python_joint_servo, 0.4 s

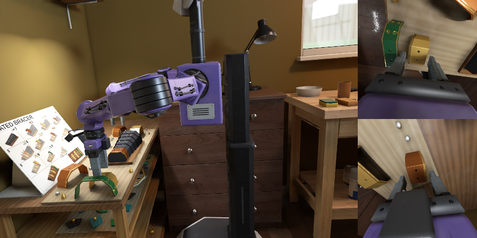R joints 95 46 74 74 -55 -94 -22, 597 -312 83, 0 0 -100, 97 -22 0, 64. L joints 122 80 46 122 61 92 17, 411 341 78, 0 0 -100, 7 -100 0, 58. Torso joints 688. Base. Camera -12 1118 444, 15 -96 -24, -99 -13 -8
right.servo_j([1.653, 0.807, 1.293, 1.300, -0.963, -1.645, -0.378])
right.gripper.move(0.064)
left.servo_j([2.129, 1.391, 0.808, 2.122, 1.068, 1.602, 0.290])
left.gripper.move(0.058)
torso.move(0.688)
base.move(0.000, 0.000, 0.000)

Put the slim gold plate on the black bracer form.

right.servo_j([1.653, 0.808, 1.293, 1.301, -0.963, -1.645, -0.378])
left.servo_j([2.086, 1.375, 0.790, 2.111, 1.066, 1.532, 0.326])
